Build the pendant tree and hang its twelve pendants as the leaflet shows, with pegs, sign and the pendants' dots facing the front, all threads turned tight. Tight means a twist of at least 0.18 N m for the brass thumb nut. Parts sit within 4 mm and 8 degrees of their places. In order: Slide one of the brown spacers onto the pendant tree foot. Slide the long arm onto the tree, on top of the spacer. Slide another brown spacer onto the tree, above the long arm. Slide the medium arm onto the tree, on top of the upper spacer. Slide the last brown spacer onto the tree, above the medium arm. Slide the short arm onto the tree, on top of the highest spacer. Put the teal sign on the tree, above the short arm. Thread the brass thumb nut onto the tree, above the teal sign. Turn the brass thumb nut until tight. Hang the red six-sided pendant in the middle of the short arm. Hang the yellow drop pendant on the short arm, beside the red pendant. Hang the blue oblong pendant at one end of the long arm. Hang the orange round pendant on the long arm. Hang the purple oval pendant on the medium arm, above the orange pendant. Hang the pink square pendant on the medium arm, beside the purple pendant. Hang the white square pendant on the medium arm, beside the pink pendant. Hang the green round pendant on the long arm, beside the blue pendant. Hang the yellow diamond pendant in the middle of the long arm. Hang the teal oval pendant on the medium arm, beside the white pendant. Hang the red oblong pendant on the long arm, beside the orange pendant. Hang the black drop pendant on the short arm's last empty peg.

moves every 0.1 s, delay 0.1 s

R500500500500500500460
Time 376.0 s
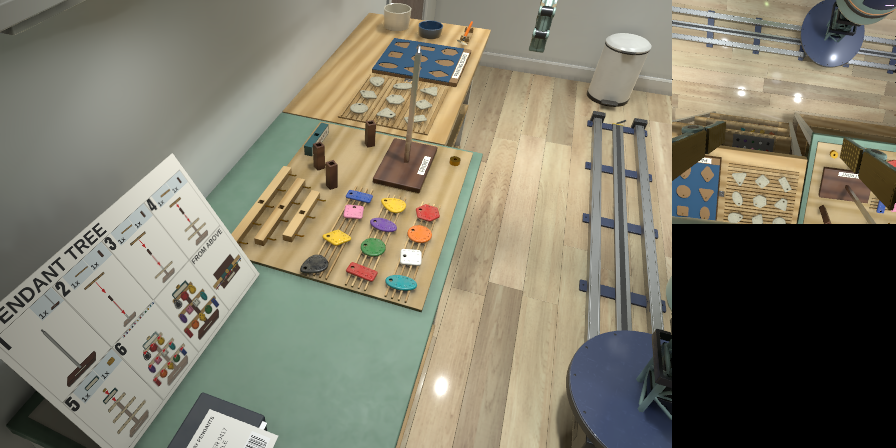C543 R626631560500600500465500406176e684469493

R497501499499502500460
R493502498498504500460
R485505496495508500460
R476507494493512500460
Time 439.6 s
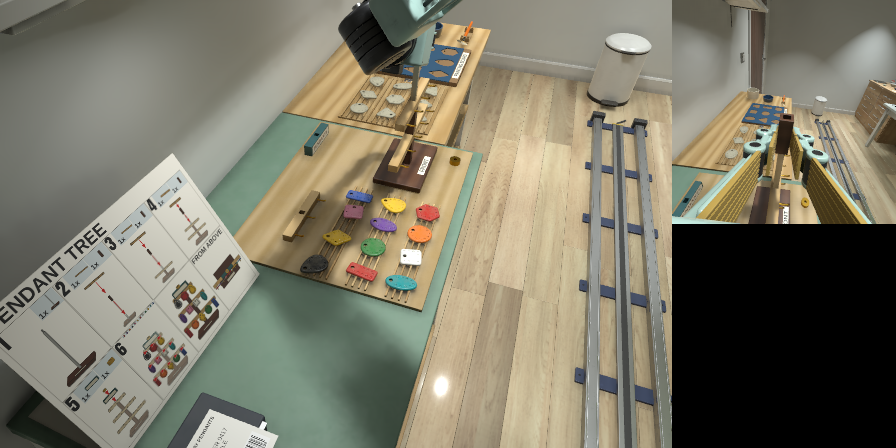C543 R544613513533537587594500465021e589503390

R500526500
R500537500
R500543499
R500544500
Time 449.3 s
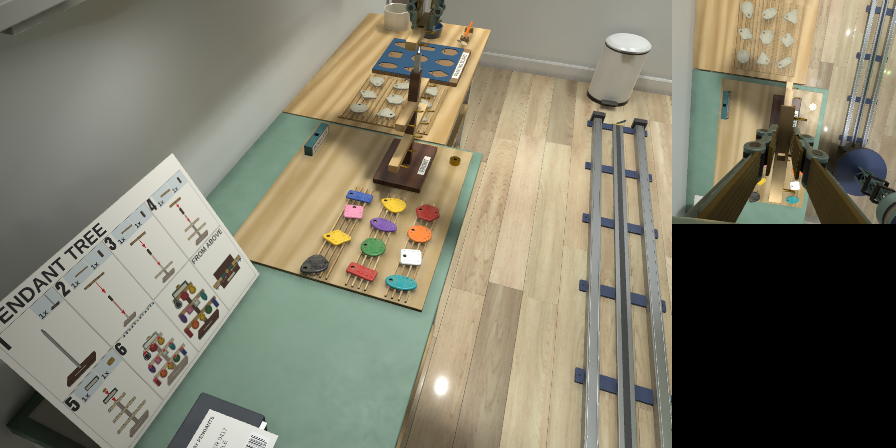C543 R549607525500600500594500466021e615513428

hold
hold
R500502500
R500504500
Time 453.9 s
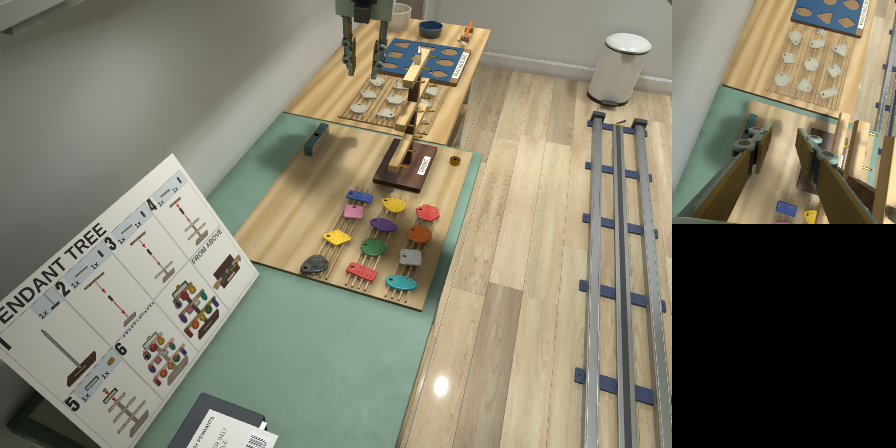C543 R514644537502595532598505480042e588535427

R462542490505502499500
R462542491505503499500
R461543496504504499500
R463542499504505498500
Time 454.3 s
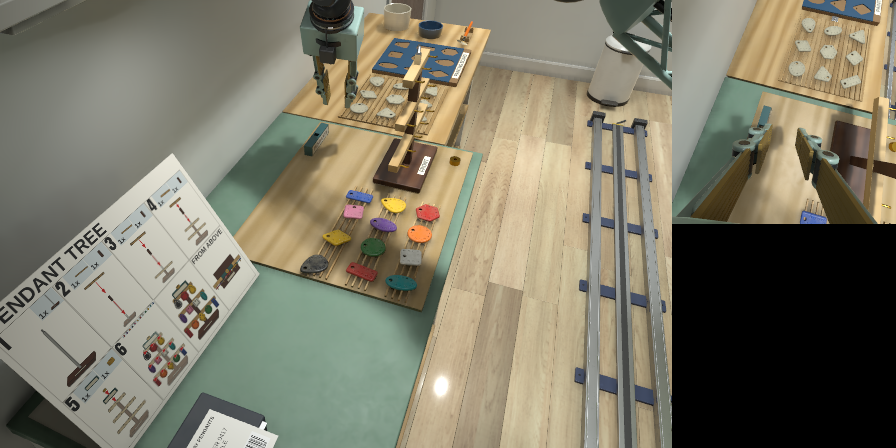C543 R498661534506593537597504476042e575553425

R470537504504506498500
R476531506504506498500
R484524508504506498500
R490519508503504498500
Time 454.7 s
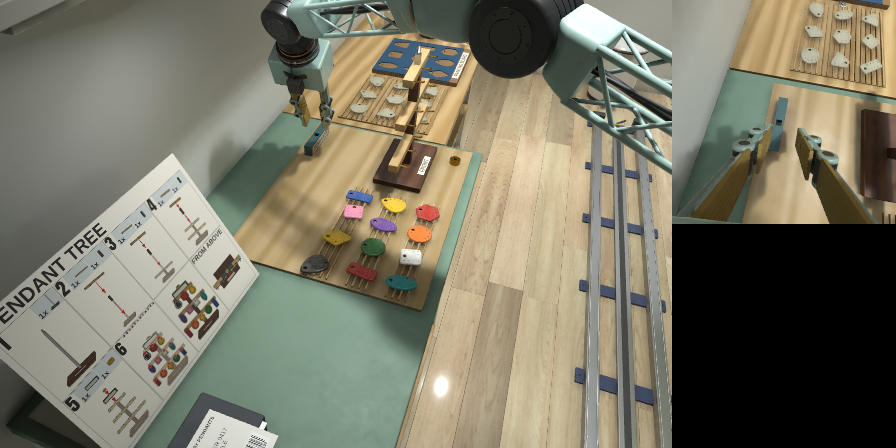C543 R487675535513591539595501468042e564580427

R495511505502502499500
hold
hold
R500499501501500500500
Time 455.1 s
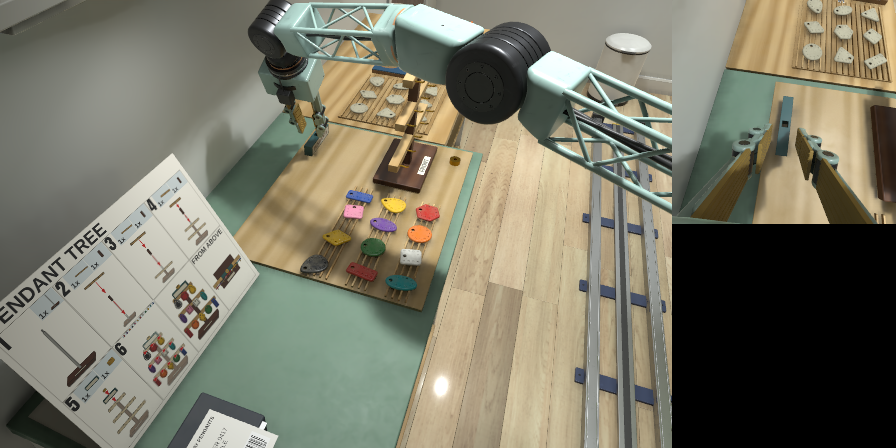C543 R485679537515590540594500465042e562588427

hold
hold
R501504502
R502510504
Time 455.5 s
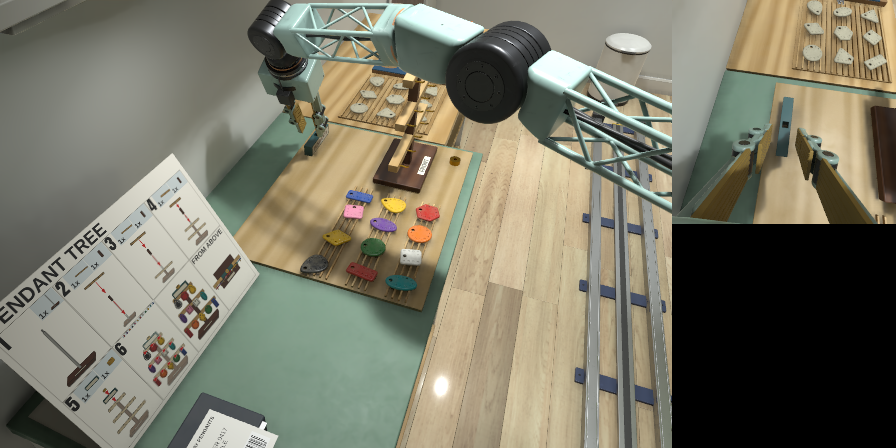C543 R485679537515590541594500465042e562589427

R504519508
R505524511
R505524511
R504520509
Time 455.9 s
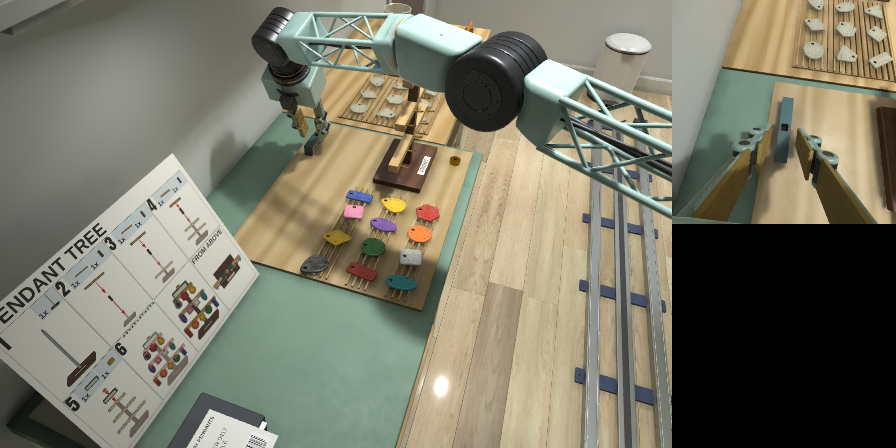C543 R487687540516590540594500465042e562597430

R502511506
R501507504
hold
hold
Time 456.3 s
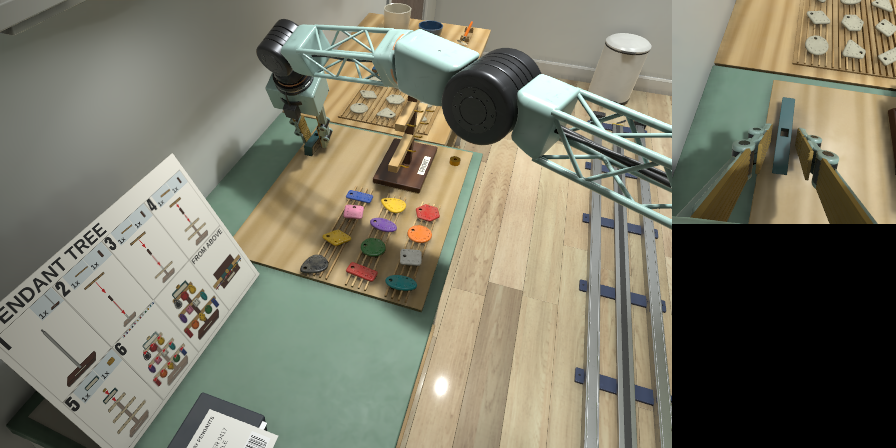C543 R488692542516590541594500465042e563600431

hold
R500500500500500500472
hold
hold
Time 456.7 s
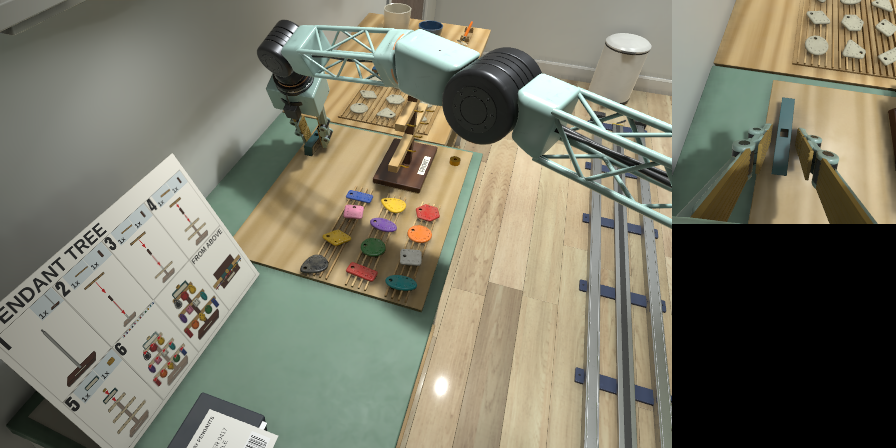C543 R488692542515590541594500465042e563600431

hold
hold
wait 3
R500497500500500500490
R500491500
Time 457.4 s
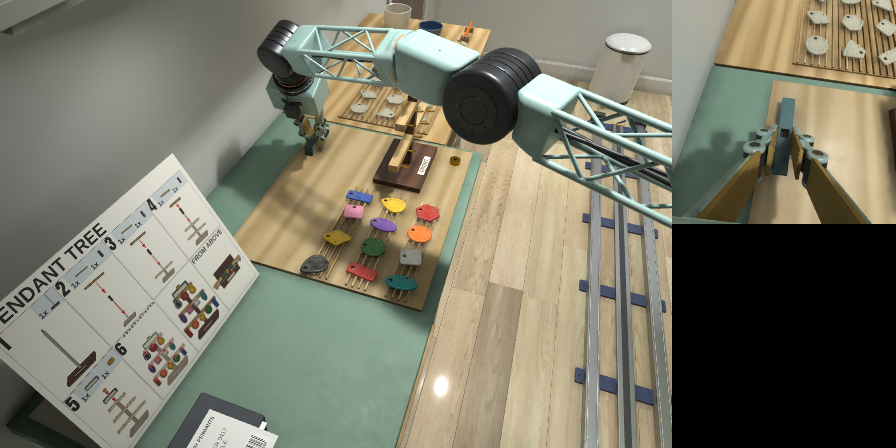C543 R488692542516590541594500465021e563600431

R502480499
R505470497
R511463494
R516462492
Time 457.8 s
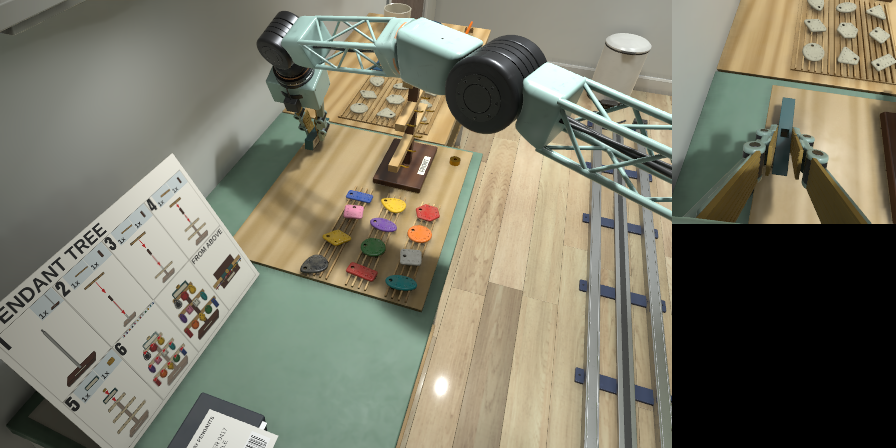C543 R489683542515590542594500465021e564586430

R521463490
R525462488499500500500
R528461486
R530458486
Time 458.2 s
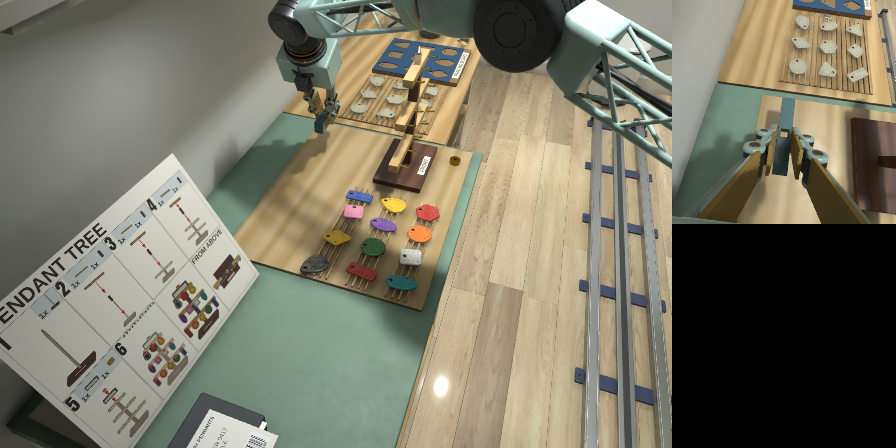C543 R498668538514589543594501466021e572557425

R531456485
R532454485
R531453485
R530452487498501499500
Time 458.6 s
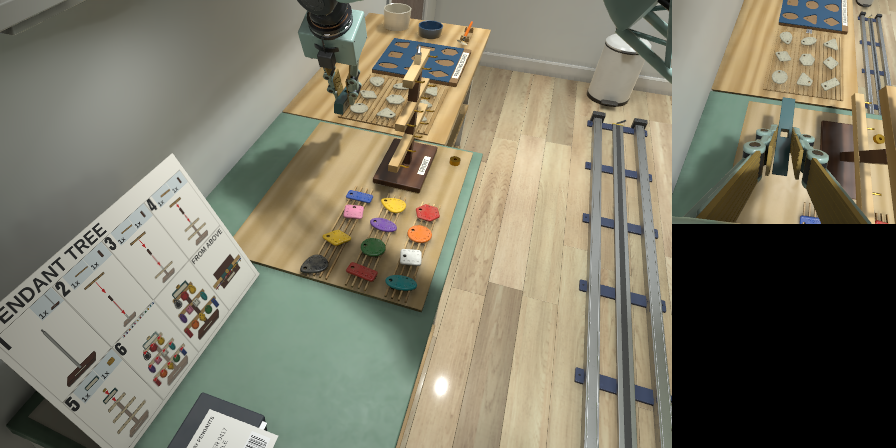C543 R510650531514589543594502466021e582533419

R529451488
R528451488
R527451488
R527450487
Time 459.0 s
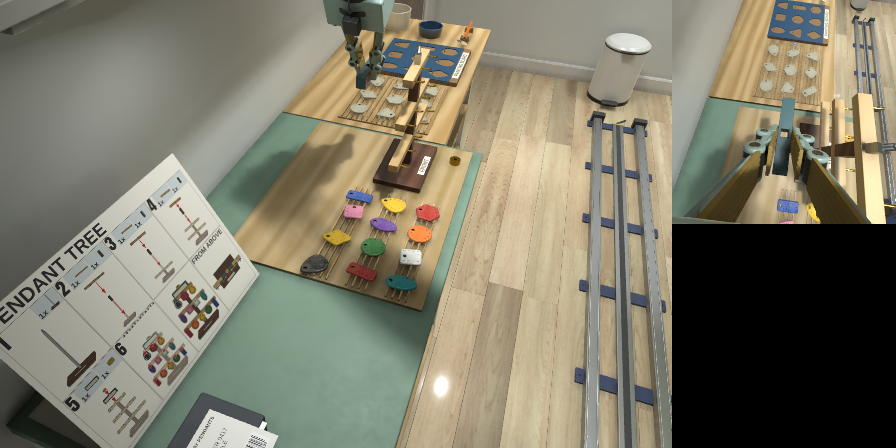C543 R522630526513590542594502466021e593515412

R528451487
R531454486
R532458485
R532470485
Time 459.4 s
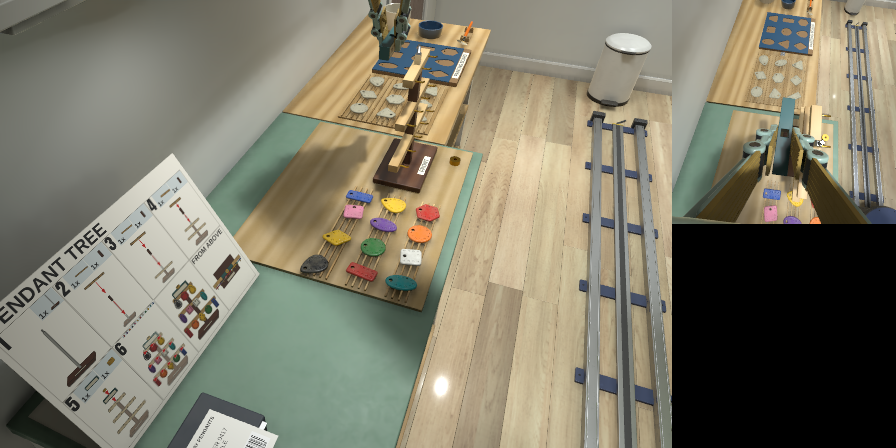C543 R535611520514590542594502466021e605499404

R529483486
R520497491
R510503495
R503504499499501498500
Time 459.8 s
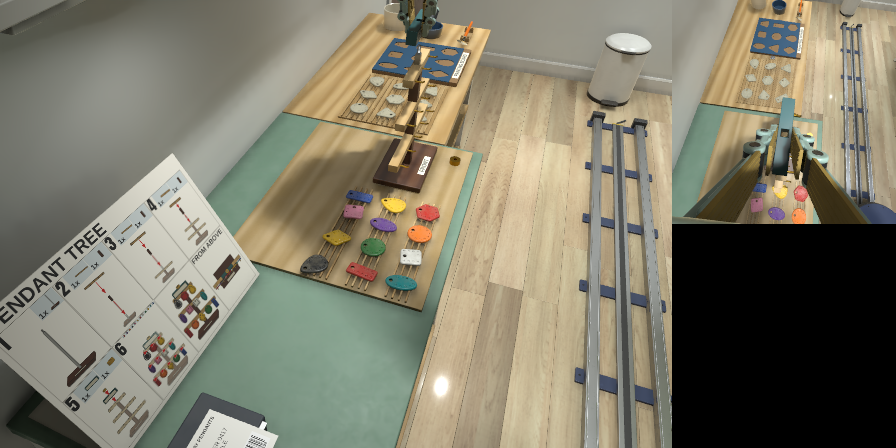C543 R545605515514590542594502466021e612492399

hold
hold
R499500500
hold
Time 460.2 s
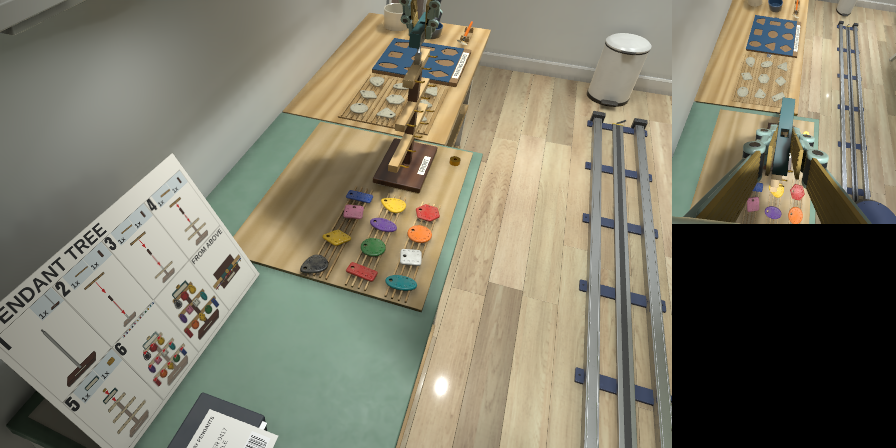C543 R545606515516590541594500465021e611493400

hold
R500502500
R500504500
R499507501
R499509500
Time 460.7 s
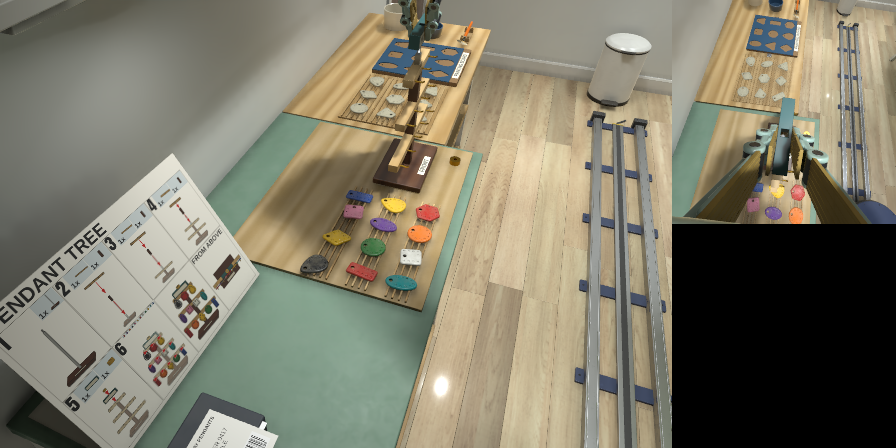C543 R545607515515590541594500465021e611494400

R499512500
R500513500
R500513500
R500512500
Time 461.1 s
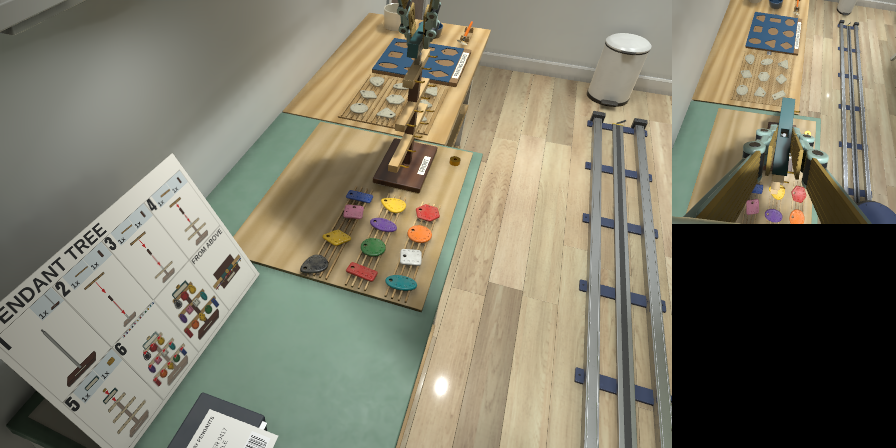C543 R545613515516590541594500465021e609495401

R500510500
R500509500
R500509500
R499510500
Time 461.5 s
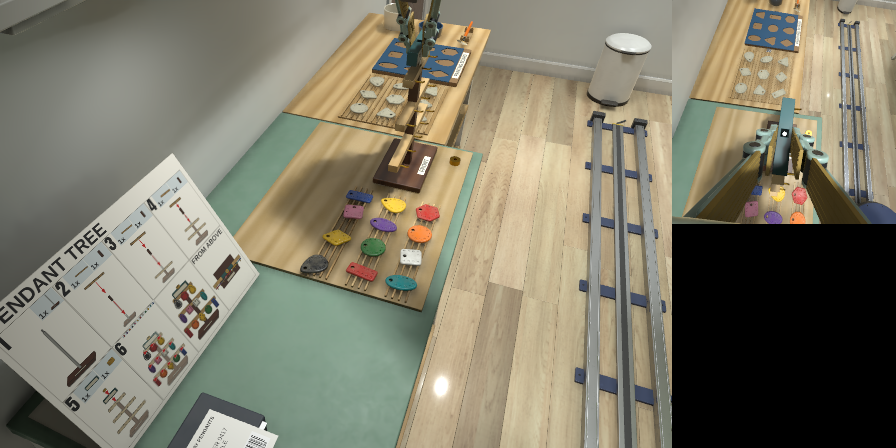C543 R545617515515590541594500465021e609496402

R499511500499501500500
R499511500
R499510500500502500500
R499507500
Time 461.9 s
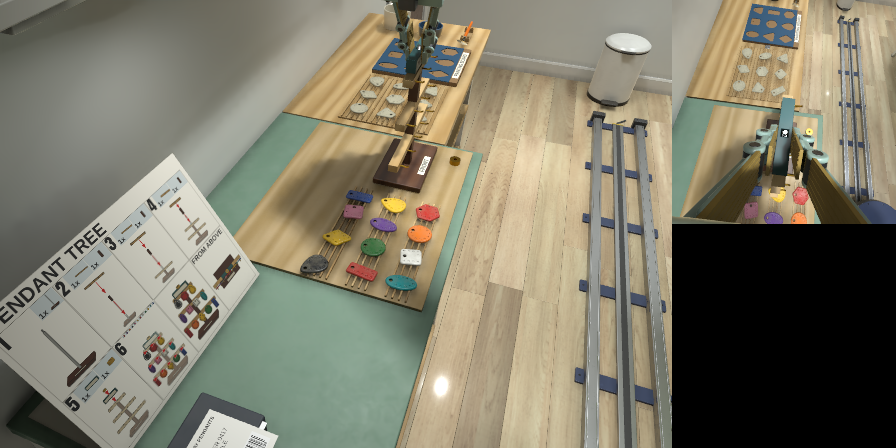C543 R545621515516590540593500463021e607498404

R499503500500501500500
hold
hold
R500500500
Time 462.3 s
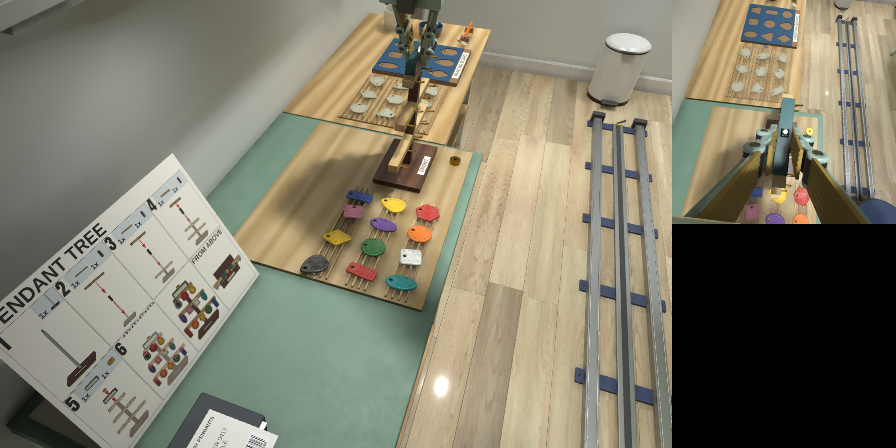C543 R545621515517590540593500462021e607498404

hold
hold
hold
R499500500500500500515
hold
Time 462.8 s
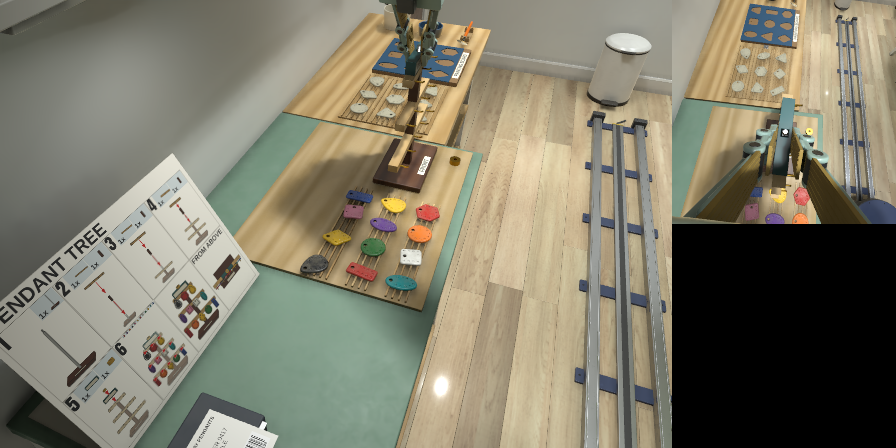C543 R545621515517590540593500462021e607498404

hold
hold
hold
hold
R499497498
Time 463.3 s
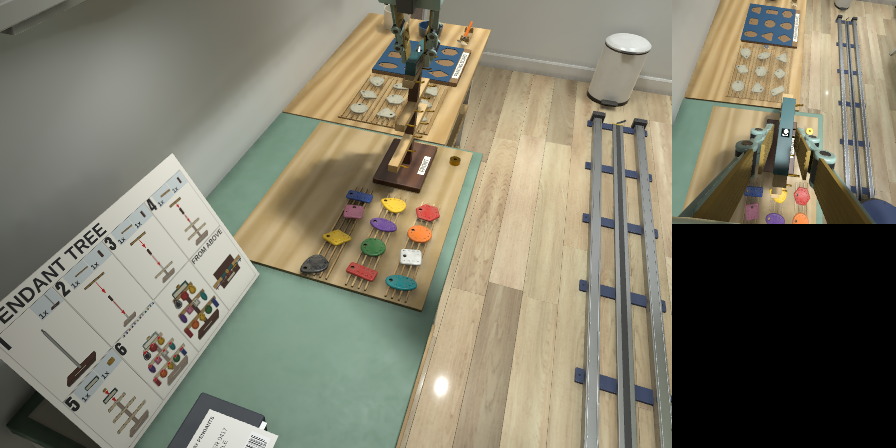C543 R545621515517590540593500462036e607498404

R499492495
R499481489499500502500
R502472485498500503511
R513472482495500506500
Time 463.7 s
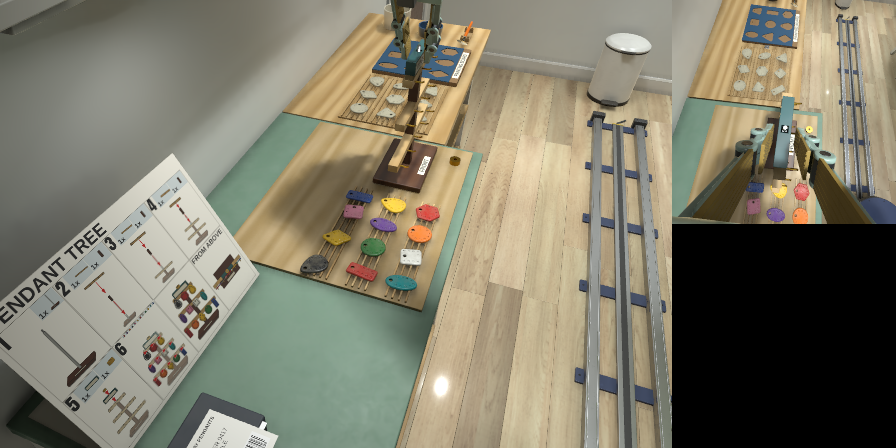C543 R545614511515591539593501462036e610494400

R525481482492499508500
R539500487491499508500
R545518492491499507500
R544535498491500505500
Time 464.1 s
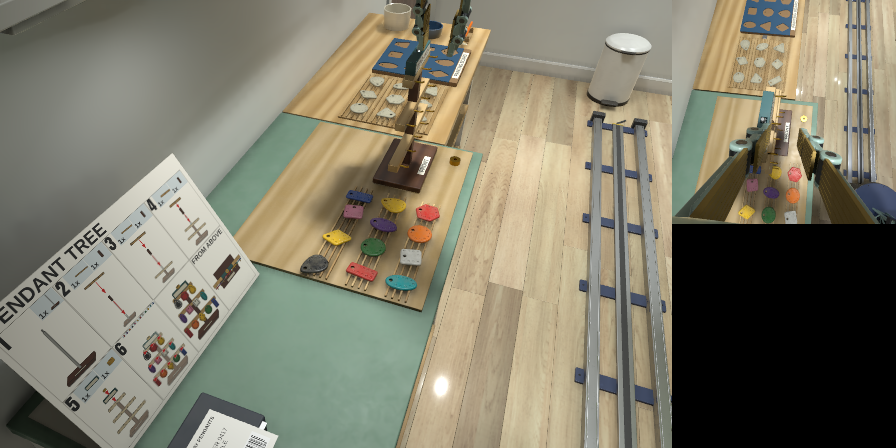C543 R558613506505595531593507464047e624485397

R540543502492500504500
R534548506493500503500
R531551508494500502500
R527551510495499502500
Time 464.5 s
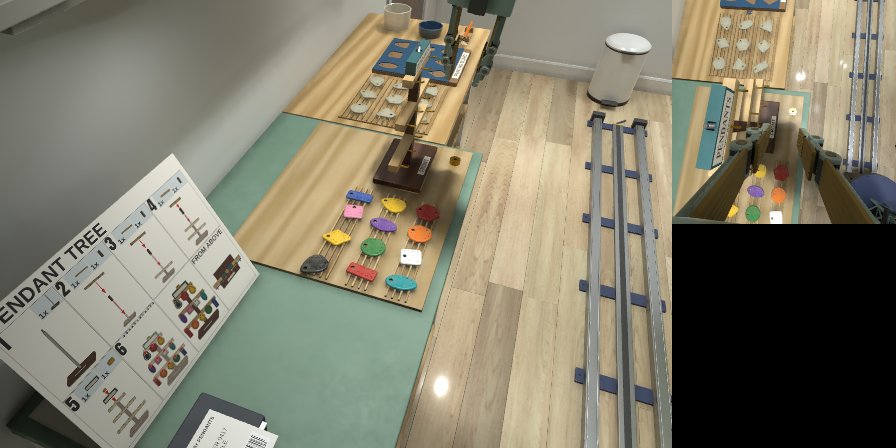C543 R573632507500598522593509463047e630487406

R523552510495499501500
R519553513495499501500
R514555515495500501500
R510555517495500501500
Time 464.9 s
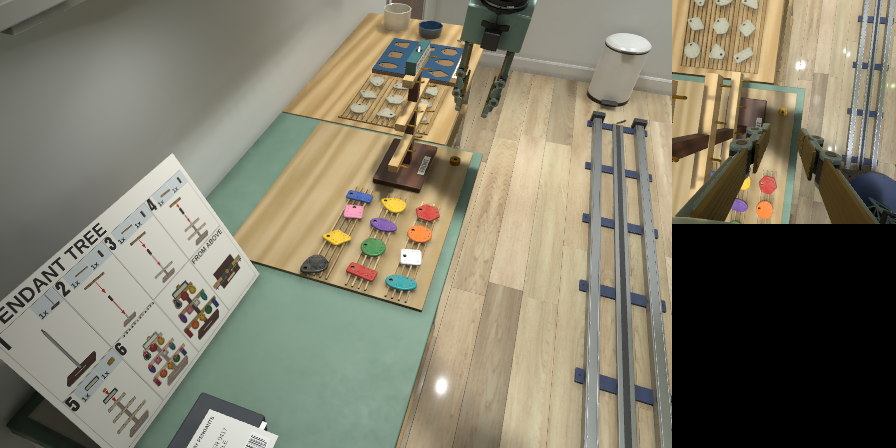C543 R581654512498599514593508464047e630497420

R504554519495499500500
R497550520494499499500
R492544520493499498500
R490530515494499498500
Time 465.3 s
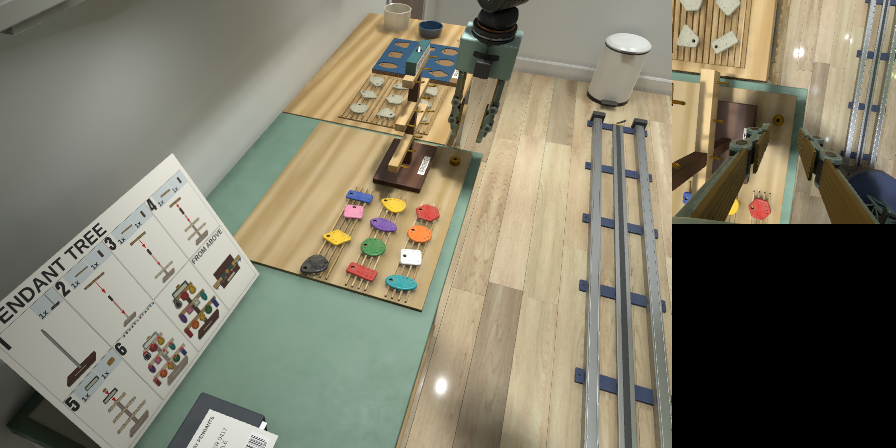C543 R581674520499600504593502464047e625515436

R492518509496500499500
R495507504499500500500
hold
hold
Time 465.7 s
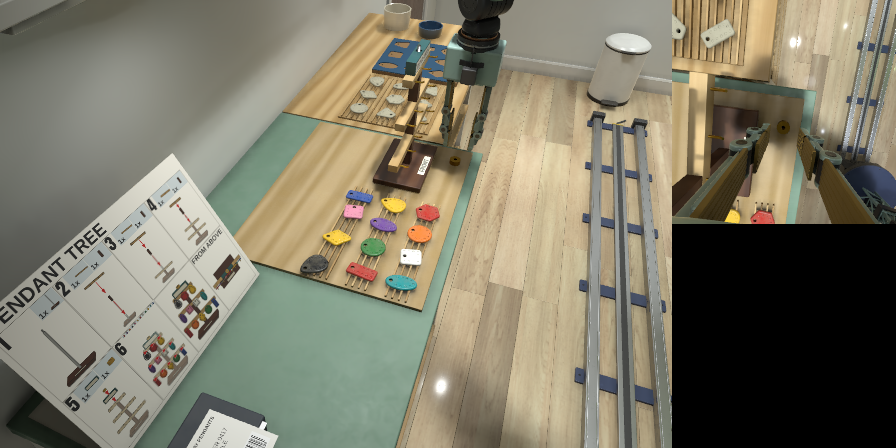C543 R578680523500600499593499464047e622523441

hold
R500499500500500500500
R500500499
R500505500
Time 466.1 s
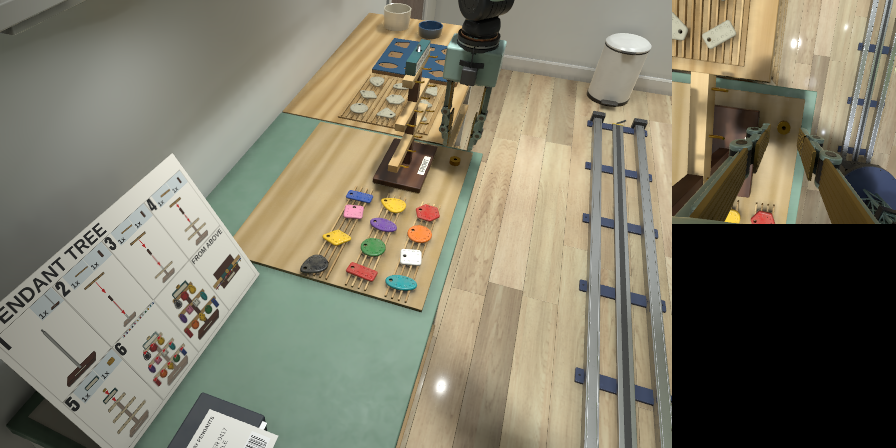C543 R579679523500600500593500464047e622522441

R500511500
R500520500
R500526500
R499527500
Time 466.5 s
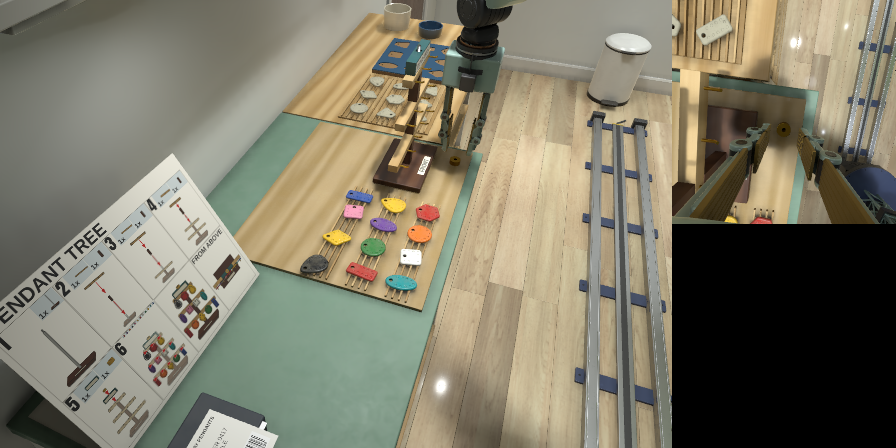C543 R579686523500600500593500464047e621526443

R500521500
R500512500
R500507500
hold
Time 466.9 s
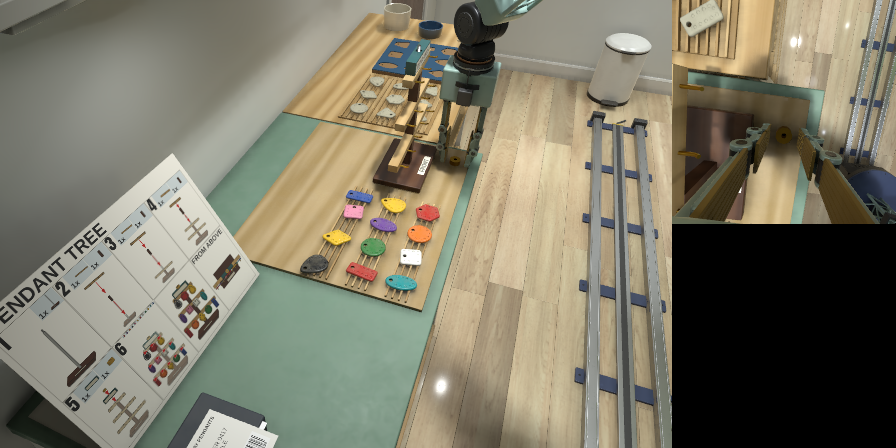C543 R578693523500600500593500464047e620530446

hold
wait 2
R500500500500500500472
hold
hold
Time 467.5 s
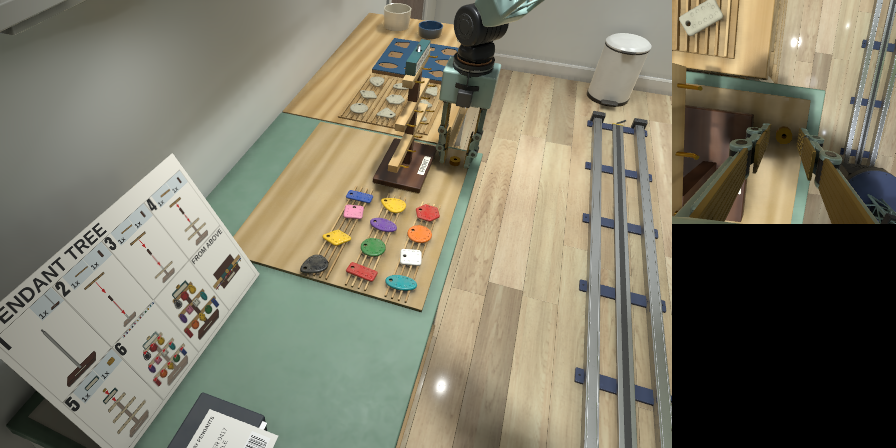C543 R578693523500600500593500464047e620530445

hold
hold
hold
hold
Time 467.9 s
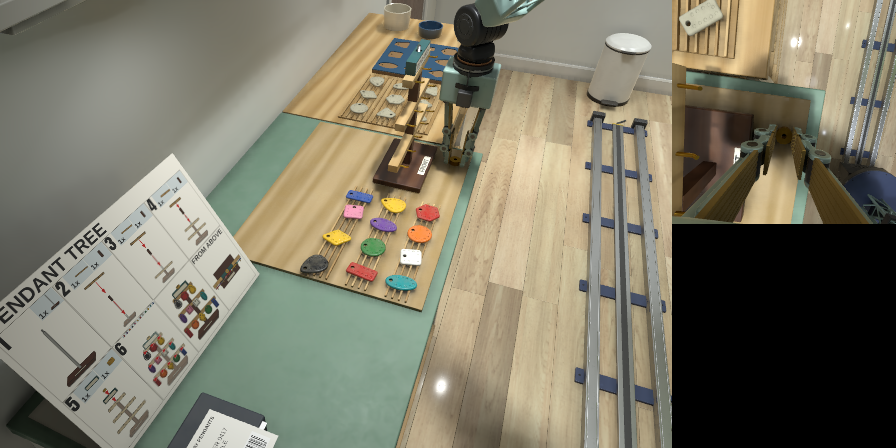C543 R578693523500600500593500464026e620530445

hold
R500497500500500500490
R500491500
R500479499500498500500
R500467499500495501500
R499455497500491502500
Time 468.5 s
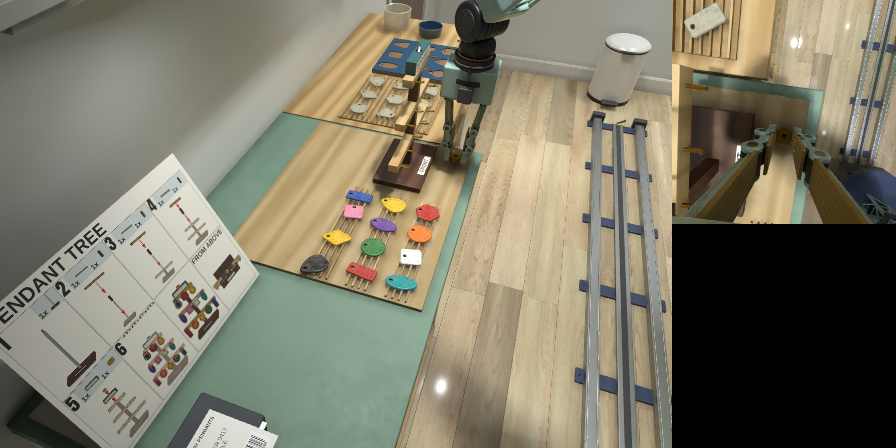C543 R578687523500600500594500466026e622525442

R498448494500488502500
R496444491499487502500
R494444490499487501500
R493444490499488501500
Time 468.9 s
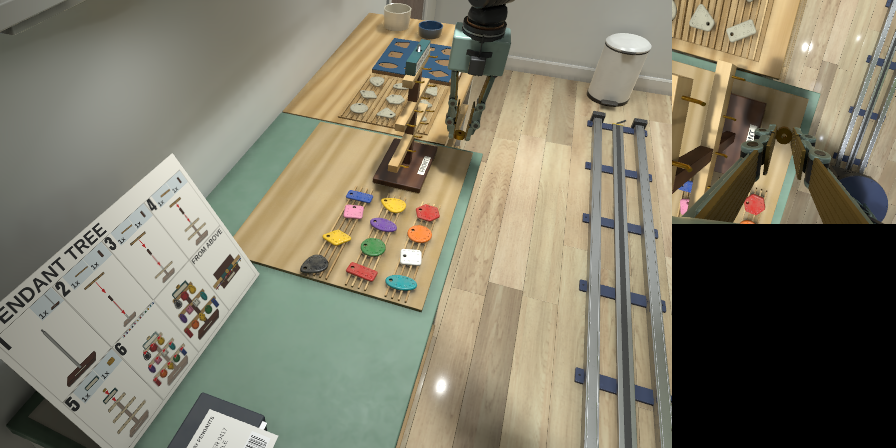C543 R577666520497600501598504482026e626511433

R491444490499488501500
R489443492499489501500
R487445494499490500500
R485446495499490500500
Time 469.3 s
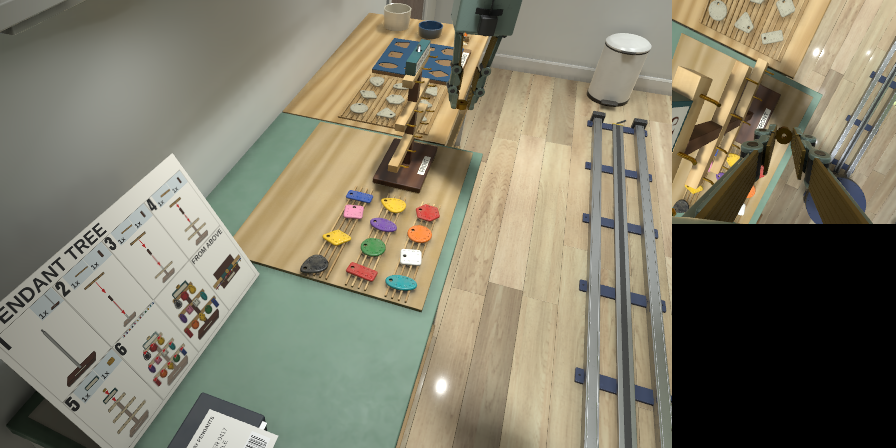C543 R573643516495600501600505499026e629501424

R482446496499490500500
R478447498500490500500
R473450500500490499500
R468455502500489499500
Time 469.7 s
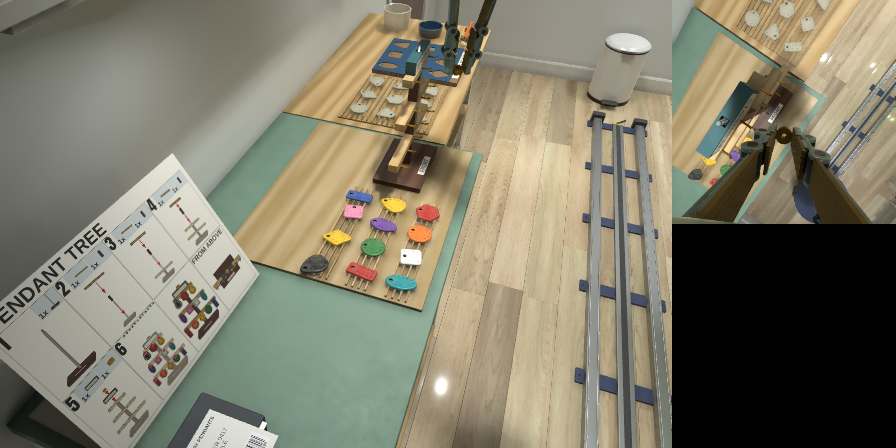C543 R565620515495600500599505513026e627498419

R463462504500489498500
R462476505500490498500
R465490506500491497500
R476502505500493498500
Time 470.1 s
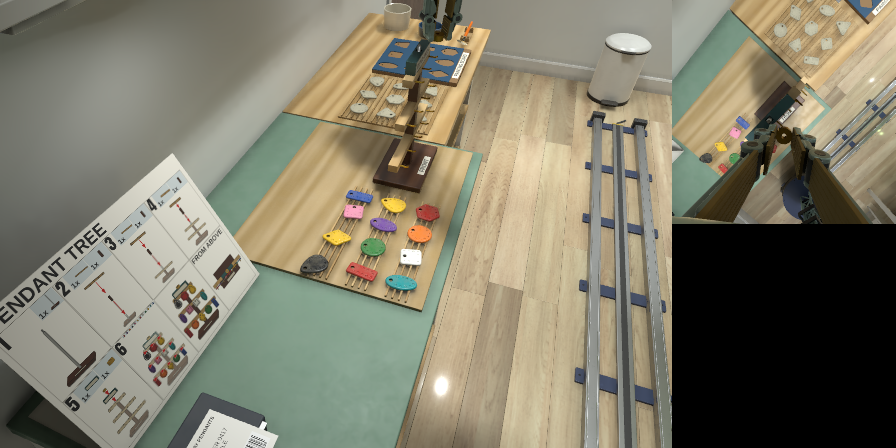C543 R551606516498600500596502528026e617505421

R487507503500496499500
R496506501
hold
hold
